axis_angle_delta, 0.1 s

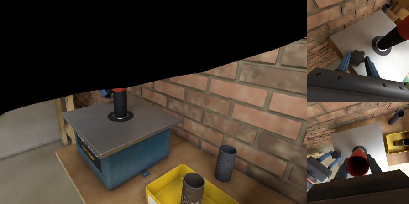R 745 182 358, 29 -4 -95, -11 -99 1, 52. L 783 313 227, 35 -51 -78, -83 -56 0, 43. Base. Camera 383 -299 460, 70 61 -36, 67 -74 3

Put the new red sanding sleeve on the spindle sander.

right position: 0.1 0.0 -0.1; rotation: 0.31 0.95 0.03 0.8; gripper: 4.9
left position: 0.0 0.0 0.0; gripper: 3.4
base: 0.0 0.0 0.0
